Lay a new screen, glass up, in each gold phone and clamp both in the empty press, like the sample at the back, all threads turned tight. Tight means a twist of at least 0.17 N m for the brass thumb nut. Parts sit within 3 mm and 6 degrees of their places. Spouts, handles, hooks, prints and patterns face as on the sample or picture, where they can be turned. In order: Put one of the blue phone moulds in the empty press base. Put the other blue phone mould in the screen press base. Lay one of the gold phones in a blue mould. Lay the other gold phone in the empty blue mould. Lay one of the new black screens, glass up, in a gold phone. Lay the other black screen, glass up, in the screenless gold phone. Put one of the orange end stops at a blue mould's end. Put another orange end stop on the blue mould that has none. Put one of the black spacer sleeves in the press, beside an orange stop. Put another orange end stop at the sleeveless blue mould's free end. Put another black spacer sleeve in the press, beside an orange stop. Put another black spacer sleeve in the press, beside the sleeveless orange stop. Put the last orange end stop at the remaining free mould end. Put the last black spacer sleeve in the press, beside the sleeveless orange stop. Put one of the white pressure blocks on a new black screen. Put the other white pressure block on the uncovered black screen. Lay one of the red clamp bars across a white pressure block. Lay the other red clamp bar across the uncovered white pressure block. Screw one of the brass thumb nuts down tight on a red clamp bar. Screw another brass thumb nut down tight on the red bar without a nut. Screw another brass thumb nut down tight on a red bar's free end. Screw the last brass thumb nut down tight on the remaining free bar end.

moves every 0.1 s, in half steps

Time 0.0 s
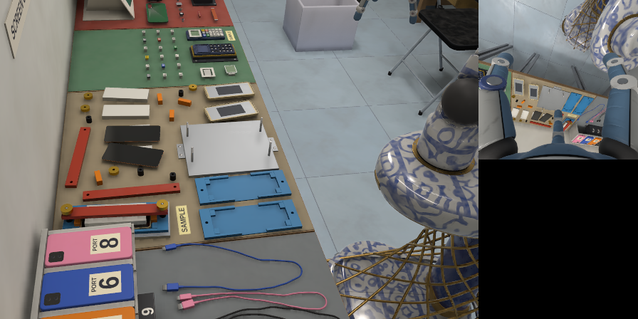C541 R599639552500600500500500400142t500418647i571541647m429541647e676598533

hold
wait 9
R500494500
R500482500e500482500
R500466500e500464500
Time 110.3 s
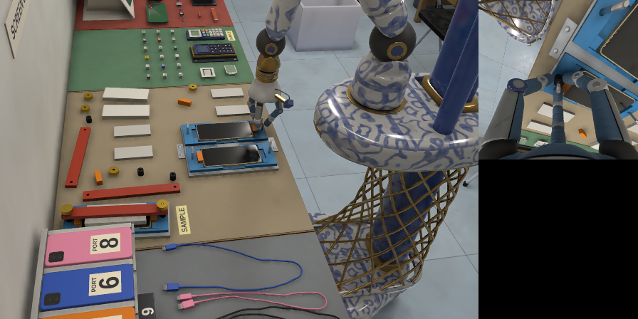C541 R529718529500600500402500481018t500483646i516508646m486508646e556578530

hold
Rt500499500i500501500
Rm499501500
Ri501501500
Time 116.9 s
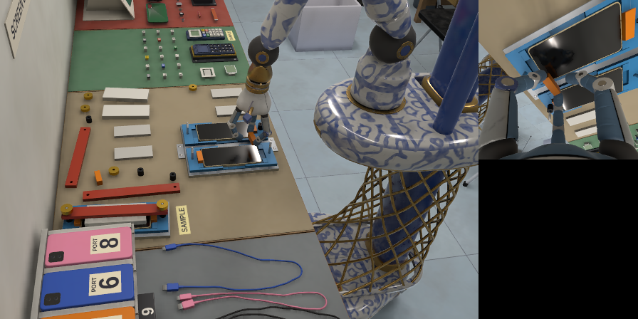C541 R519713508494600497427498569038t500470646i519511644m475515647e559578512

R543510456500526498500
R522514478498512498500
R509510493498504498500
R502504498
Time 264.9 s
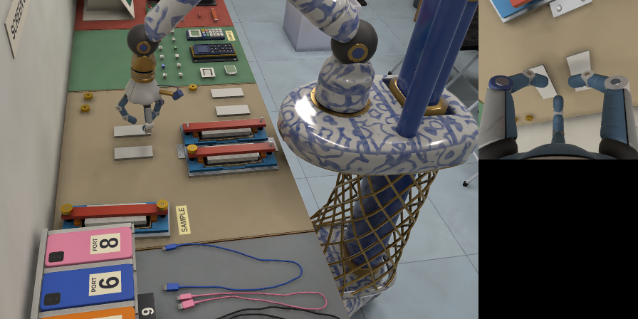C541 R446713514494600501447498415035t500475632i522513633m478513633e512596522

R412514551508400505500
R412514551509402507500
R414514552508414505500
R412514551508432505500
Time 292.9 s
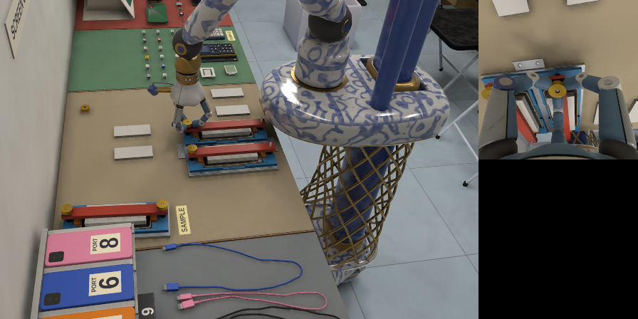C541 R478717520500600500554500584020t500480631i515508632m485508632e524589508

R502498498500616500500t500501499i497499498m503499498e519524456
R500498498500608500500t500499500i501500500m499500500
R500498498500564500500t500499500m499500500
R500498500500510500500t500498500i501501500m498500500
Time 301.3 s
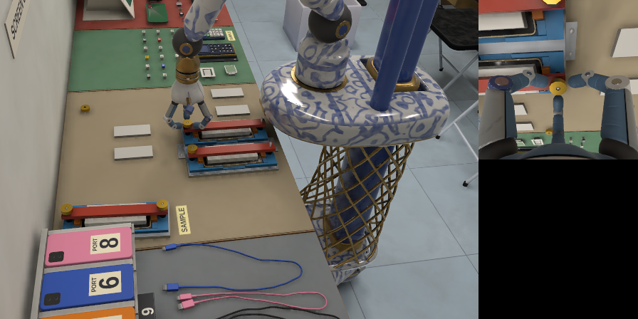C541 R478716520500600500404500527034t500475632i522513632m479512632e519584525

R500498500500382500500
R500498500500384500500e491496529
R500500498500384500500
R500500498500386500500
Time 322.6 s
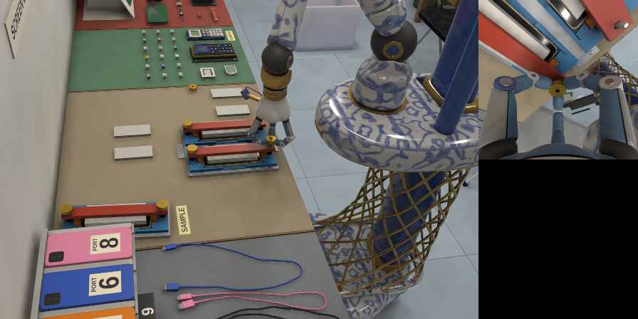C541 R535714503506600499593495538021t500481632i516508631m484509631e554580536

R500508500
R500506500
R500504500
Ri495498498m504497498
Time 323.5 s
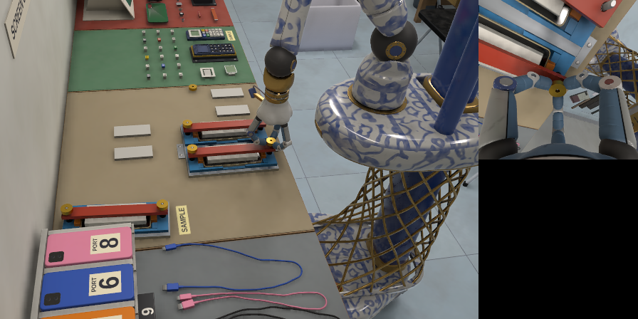C541 R535716503502600500600498503021t500481632i517508632m485509631e556579530

R498500498502612502500t500506497i492497496m506496497
R498500498500612500500t500506496i491496495m507495496
R498500498500610500500t500507496i490496494
R498500500500610500500
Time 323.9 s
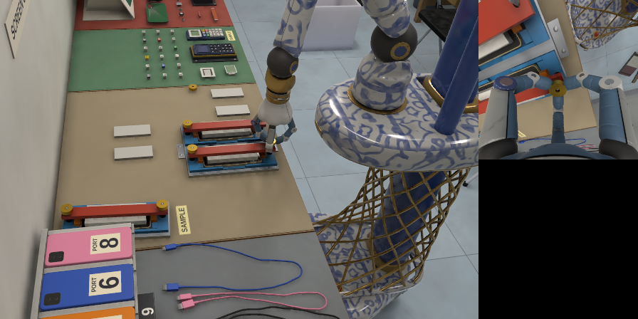C541 R534716503500600500568500426020t500481632i516508631m485509631e558577522

R498500500500610500500
R498500500500612500500
R498500500500612498500
R498500500500610498500
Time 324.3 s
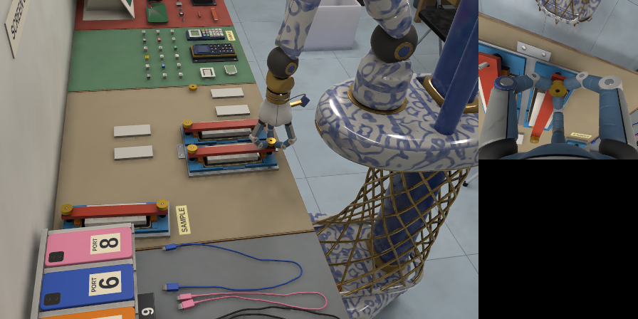C541 R534716503500600500489500401020t500481632i516508631m485509631e560577516

R498500502500612500500
R500500502500610500500
R500500502500612498500e509502469
R500500502500612498500
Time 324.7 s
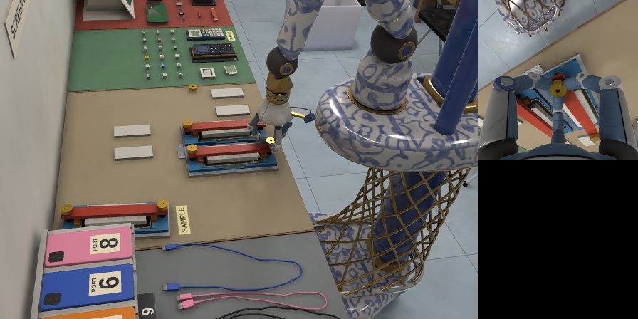C541 R534716503500600500418500443020t500481632i516508631m485509631e562577510

R500500502500612500500
R502500502500612500500
R502500502500610500500
R502500502500610500500
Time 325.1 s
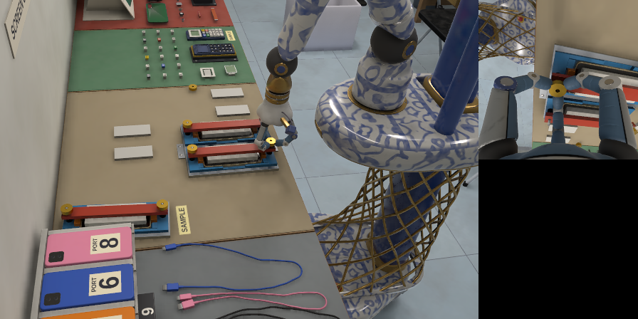C541 R534716503500600500403500525020t500481632i516508631m485509631e564578504

R502500502500608500500
R502500500500610500500
R504500500500612500500
R504500500500610500500
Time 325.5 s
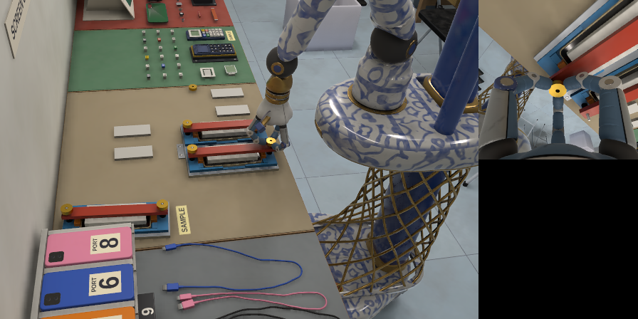C541 R534716503500600500455500590020t500481632i516509631m485509631e567579497

R504500500498608500500e514512461
R502500500500610500500
R502500498500610498500
R502500498500612500500
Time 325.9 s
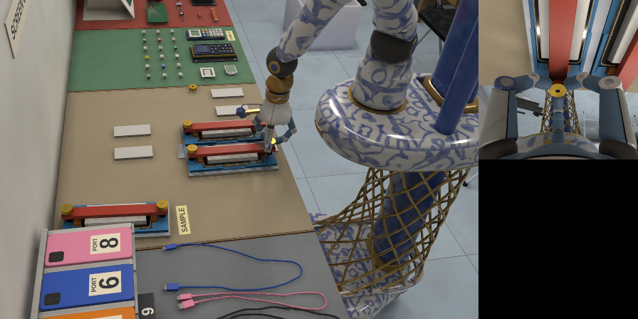C541 R534716503501600500537500593020t500481632i516509631m485509631e570582488

R502500498500610500500t500505497i493496496m505496497
R502500498500612500500t500502499i498499499m502498499
R500500498500602498500t500499500i500501500m499500500
R500500498500560498500i501501500m499500500
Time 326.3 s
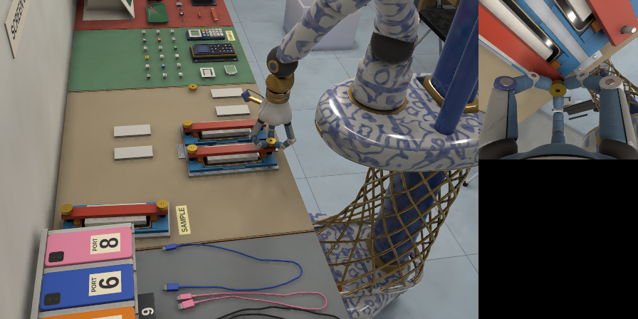C541 R534716503500600499594500535022t500480632i517509632m484509631e573586481

R500500498502508500500t500498500i501501500m498501500
R502500500502452500500t500497500i501501500m498501500
R502498500500408500500t500496500i503502500m496502500
R500498502500390500500t500496500i503501499
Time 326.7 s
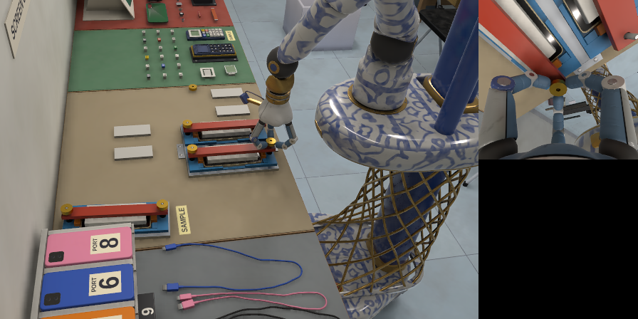C541 R534716503501600500580500560027t500477632i519510632m482511631e572584483

R500498502500386500500t500498500m498501500
R500498502498384500500i501501500m498501500
R500498502498384500500m499501501
R500500502500382500500i500501501m499501501e489488533
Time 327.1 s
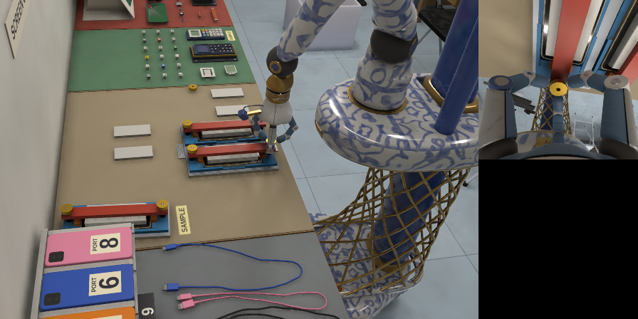C541 R534716503501600500515500599032t500475632i521511631m480512632e569580493

R500500500500384502500
R498500500500384500500
R498498502500384500500m499500500
R500500500500384500500
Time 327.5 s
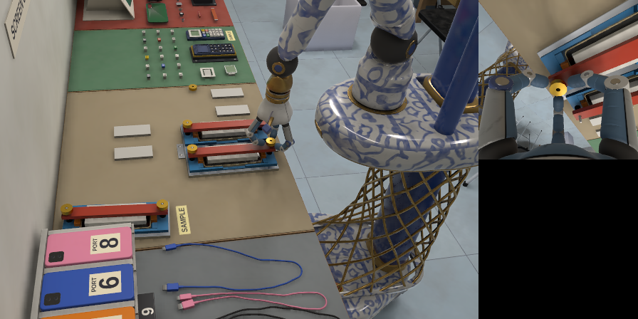C541 R534716503500600500432500573033t500475632i521512632m479512632e566578500

R500500500500386500500
R498500500500384500500
R498500500500384500500
R500498500500384500500
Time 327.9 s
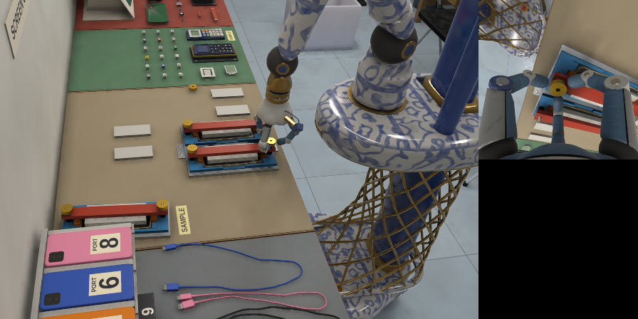C541 R534716503500600500402500481034t500475632i521512632m478512632e563577507

R500498500500384500500
R500500498500384498500
R500500498500384498500
R500500500500384500500
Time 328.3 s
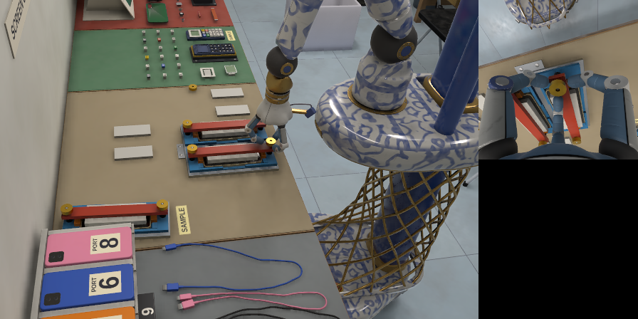C541 R534716503501600500453500412034t500475632i521512632m478512632e561577513

R500500500500384500500e492500521
R500500498500384500500
R500500498500384500500
R502500500500384500500
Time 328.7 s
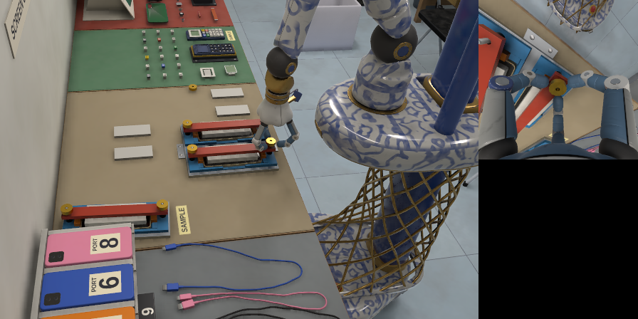C541 R534716503500600500540500408034t500475632i521512632m478512632e559577519

R502500500500386500500
R502500500500386500500
R502500502500384500500
R502500502500382500500
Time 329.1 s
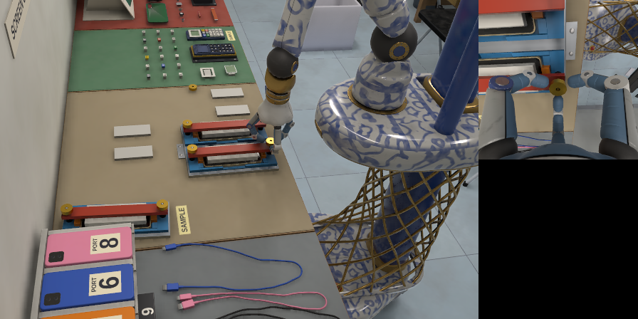C541 R535716503500600500596500474034t500475632i521512632m478512632e557578526

R500502502500384500500t500503500i498499500m502499500e489508529
R500504500500386500500t500505500i496498500m504498500
R502502500500394500500
R500500502498434500500t500503500i496498500m504498500
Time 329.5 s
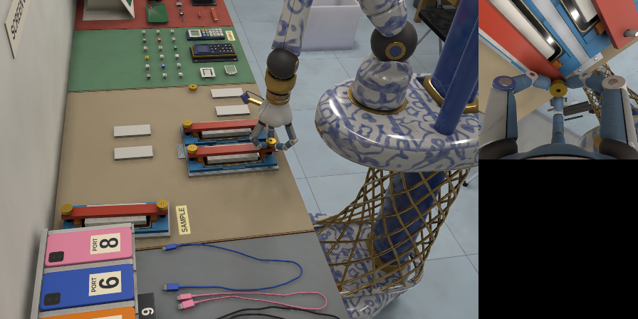C541 R535716503500600500582500557027t500479632i519511632m481511632e554580533

R500500502498478500500t500498500i496498500m504498500
Ri496498500m504498500
Ri501500500m504497500
Rt500502499i497498498m502499498
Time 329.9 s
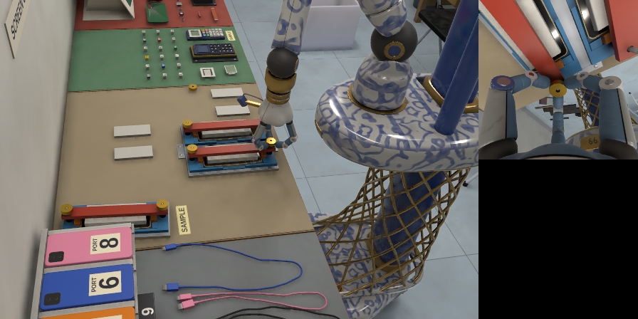C541 R535716503500600500576500565024t500477632i517509633m484509633e554580534

Rt500506498i493496496m506497496
Rt500509496i489494493m510495492
Rt500505498i492496495m507496495
Ri493496496
R500500500500518500500m506497496
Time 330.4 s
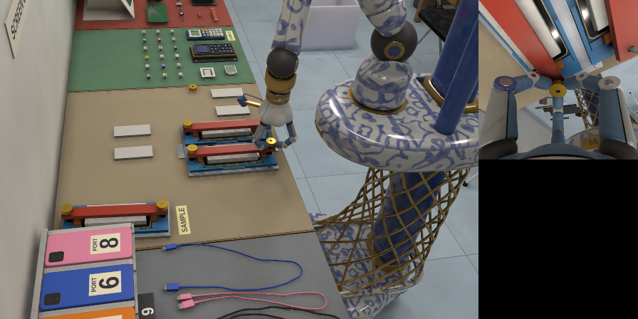C541 R535716503500600499577500564021t500481631i516509632m485508632e554580534

R500500500500564500500t500503498
R500500498500602500500
R500500498500614500500t500504498i492496495m508496496
R498498500500616498500t500505497i491495494m509496495
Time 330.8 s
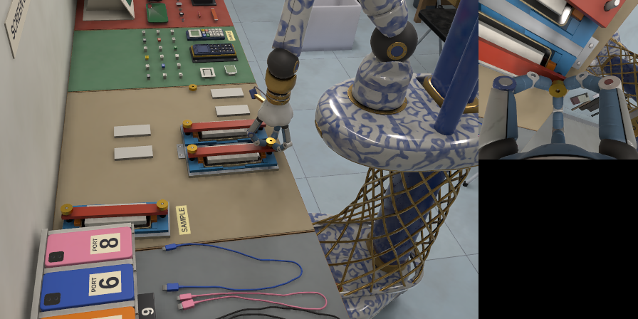C541 R535716503500600500600500504021t500480631i516509632m485508632e556579528

R498498500500616498500t500506497i490495493m509495494
R498500500500618500500
R500500500500616500500
R500498500500616500500i490495494m509496494
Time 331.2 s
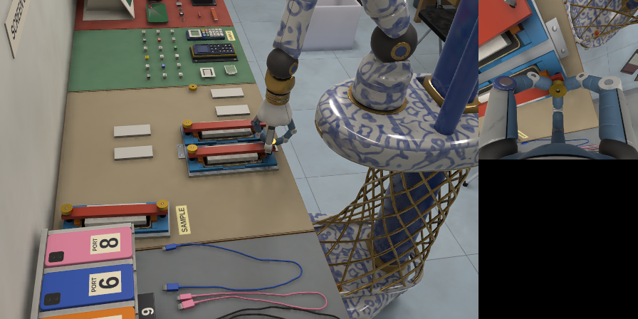C541 R534716503500600500565500424020t500481631i515509631m485508632e558578521

R500498500500616500500
R500500502500618498500
R500500502500614498500e509500467
R500498502500614500500
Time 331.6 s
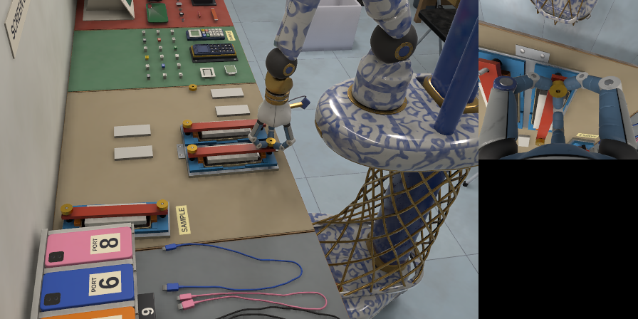C541 R534717503501600500481500402020t500481631i516509632m485508632e560577515

R500498500500616500500
R500500500500616500500
R500500500500616500500
R502498500500616500500
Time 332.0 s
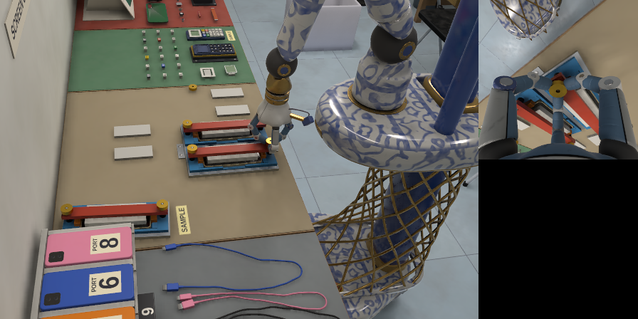C541 R534717503500600500412500453020t500481631i516509632m485508632e562577509

R502498500500618500500
R502500500500616500500
R502500500500616500500
R502498500500614500500
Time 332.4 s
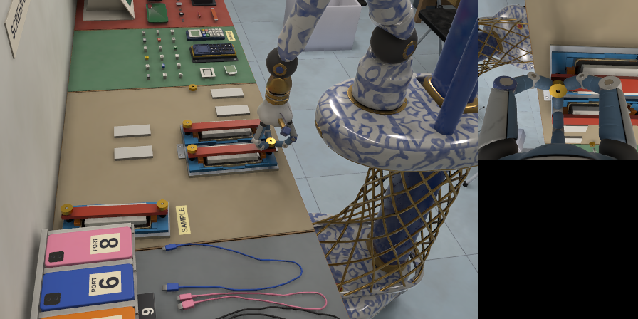C541 R534717503500600500408500540020t500481631i516509632m485509632e564578502

R502498500500616500500
R502500500500616500500
R502500500500616500500
R502498498500618500500
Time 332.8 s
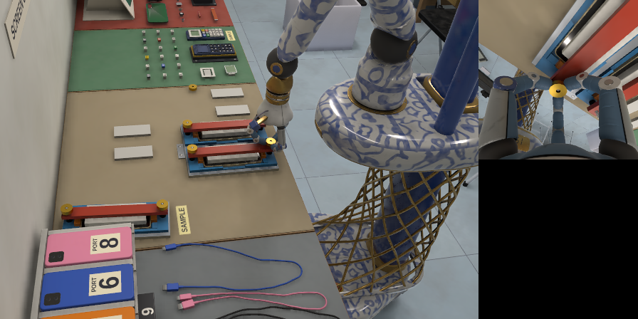C541 R534717503500600500462500593020t500481631i516509632m485509631e567580495

R500500498500616500500e517516453
R500500498500616498500
R500498498500618498500
R500500500502616500500t500503498i493497496m506498497
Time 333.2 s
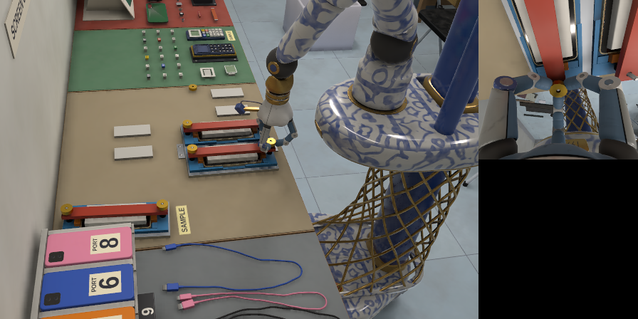C541 R534716503501600499559500581020t500481631i516509632m485509632e570583486

R500500500502616500500t500501500i499499500m501499500
R500498500500598500500t500499500i501500500m499500500
R500500500500550500500t500498500i501501500m499501500
R500500500500492500500t500498499i501501499m498501499
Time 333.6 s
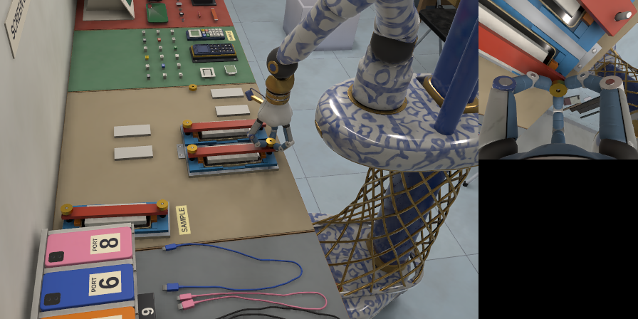C541 R534716503500600500596500527023t500480632i517510632m484509632e573586480

R500498500500436500500t500497499i502501499m498501499
R500498502500402500500t500497500i503502500m497502500
R500496502500388500500
R502496502500382500500m498501500e491482533
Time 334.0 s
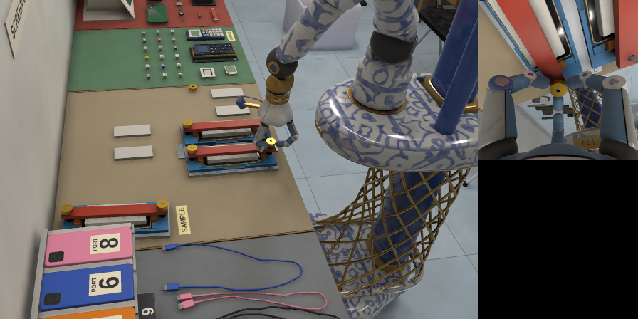C541 R534716503500600500560500580029t500476631i520512632m481511632e571583486

R502498502500384500500t500499501m498501500
R500500500500384500500i501501500
R498500500500382500500t500499501m498501501
R498498500500384500500
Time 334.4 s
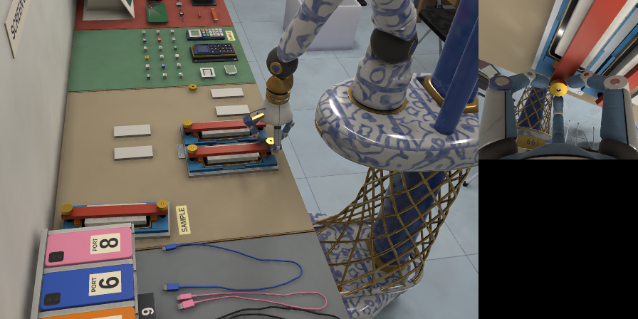C541 R534716503500600500475500597033t500475632i521513632m479512632e568580494

R500500500498384500500
R498500502498382500500
R498500502500384500500
R500498500500384500500
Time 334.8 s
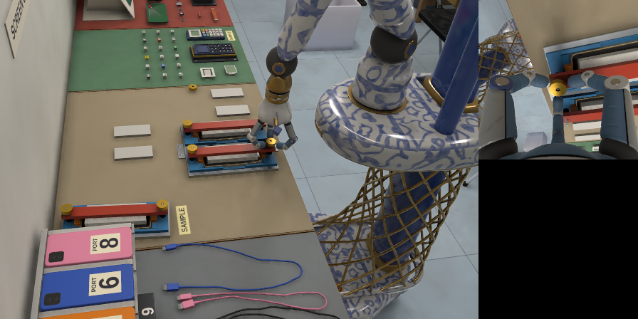C541 R534716503500600500409500541034t500475632i521513632m479512633e565578502

R500498498500384500500
R500500500500384500500
R500500500500384500500
R500500500500384500500
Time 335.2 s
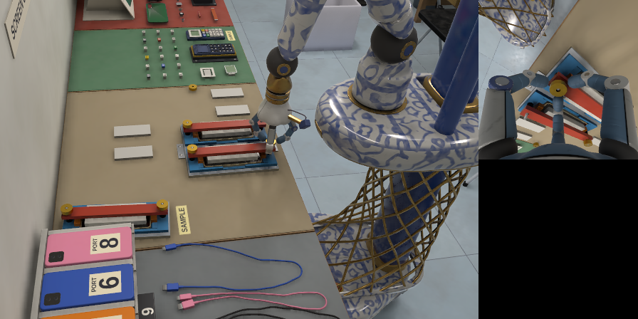C541 R534716503500600500411500454034t500475632i521513632m479512633e562577509

R500500500500386500500
R500500498500384500500
R500498498500382500500
R500498500500384500500
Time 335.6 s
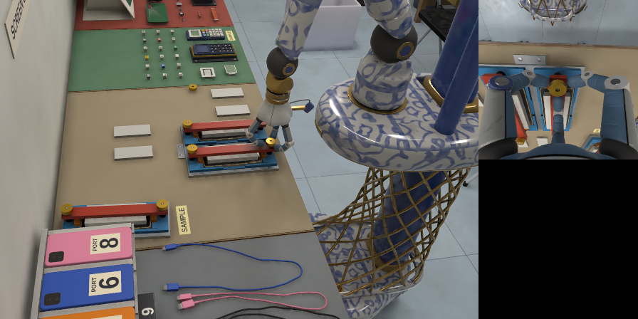C541 R534716503500600500481500402034t500475632i521513632m479512633e560577515

R500500500500384500500e492502521
R500500500500384500500
R502500500500384500500
R502500500500386500500
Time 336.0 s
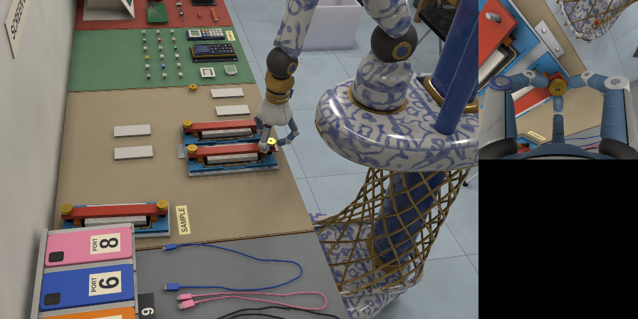C541 R534716503500600500565500424034t500475632i521513632m479512633e558577521

R502500500500386500500
R502500500500384500500
R500502502500384500500
R500502502500384500500t500505500i497498500m504498500
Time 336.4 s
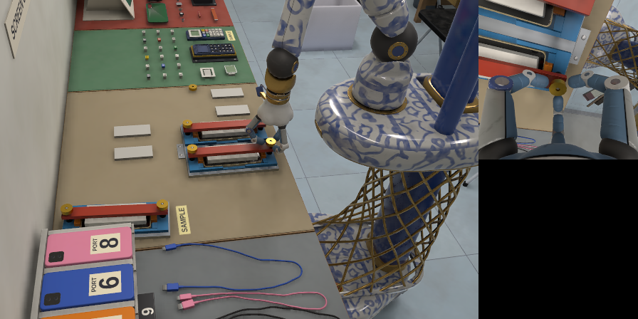C541 R535716503501600500600499502034t500475632i521513632m479512633e556579528

R500502500500382500500t500506500i496497500
R502502500500404500500m504498500
R500500502500450500500t500503500i496497500m504497500
R500500502500486500500t500498500i501500500m504497500e502498498
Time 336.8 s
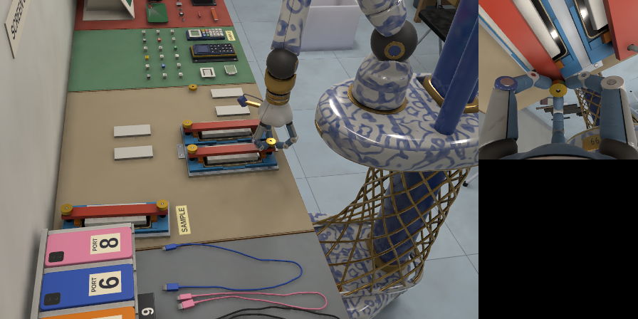C541 R535716503501600500577499564024t500480633i518510632m483510633e553580534

Ri501500500m504497500
Rt500500499i498499499m502499499
R500500500500520500500t500504498i494496497m505498496
R500500500500564500500
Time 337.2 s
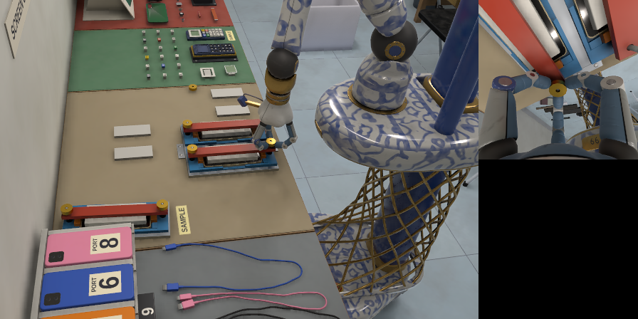C541 R535716503501600500580499560023t500479632i517510632m485509633e554580532

R500500498500602500500i494497497
R498500498500616500500t500504498i494497497m505496497
R498500500500618500500t500505498i493497496m506495496
R498498500500616500500t500505497i492496495
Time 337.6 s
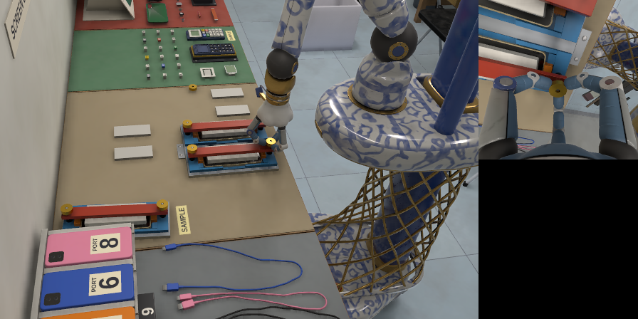C541 R535717503501600500598499481021t500481632i516509632m485509632e556578526

R498498500500616500500t500506497i491495494m508494494
R498500500500616500500i490495494m509493494
R500498500500616500500t500506497
R500498500500616500500
